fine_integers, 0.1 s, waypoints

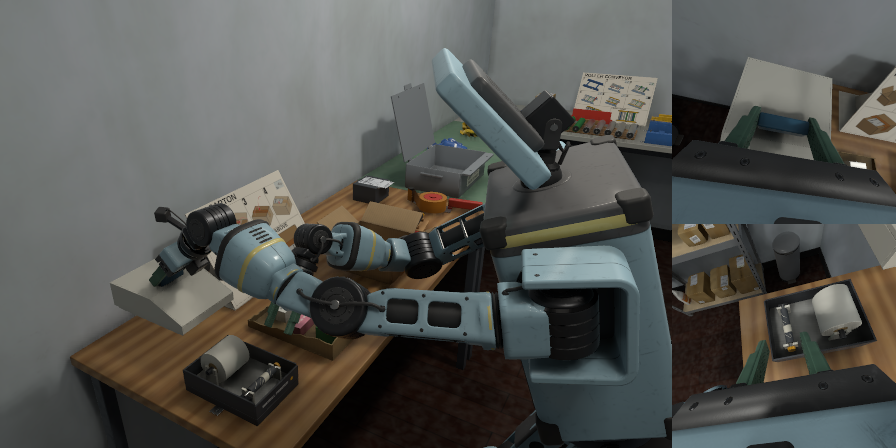R 580 78 154, 18 64 -74, 96 -26 1, 44. L 804 132 284, 68 -18 -71, -26 -97 0, 64. Base. Camera 173 972 859, 26 -87 -43, -96 -29 -1
57955,7824,15389,-20559,-15735,-7942,4416,80393,13221,28420,27917,-3641,11450,6355,0,0,0

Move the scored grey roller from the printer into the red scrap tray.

58350,8143,15505,-20466,-15751,-8002,4416,80310,13150,28418,27870,-3653,11544,5357,-41,2,1
